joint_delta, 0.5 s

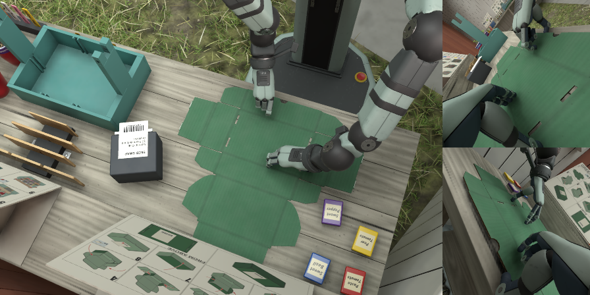R joints 112 -8 30 127 32 56 9, 397 -38 2, 13 5 -99, 93 33 14, 29, tips 15 10 91, 13 66 91, 5 37 63, -8 34 56. L joints 103 11 20 71 -20 -34 -83, 543 73 13, 1 -2 -100, -2 100 -2, 81, tips 12 8 102, 18 -89 104, 2 -90 105, -11 -90 102. Torso joints 676. Base. Camera 920 149 1111, -30 -22 -93, -36 93 -10

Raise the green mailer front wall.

R495498487486477503482484t497505499i500500500m500500500r500500500 L489493499487507494504500t502498500m501503502 T499 B500500500
